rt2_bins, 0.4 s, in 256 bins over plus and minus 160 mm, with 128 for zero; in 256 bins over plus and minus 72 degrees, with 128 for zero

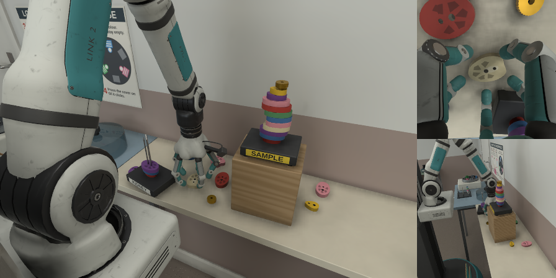R 443 29 27, 0 0 -100, -52 86 0, 68, tips 0 -42 147, 40 -13 147, 25 34 147, -25 34 147, -40 -13 147. Camera -78 -296 523, 76 40 -51, 45 -89 -3

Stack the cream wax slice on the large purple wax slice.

0 128 128 121 128 128 128 145 128 128 128 128 128 128 128 128 128 128 128 128 128 128 128
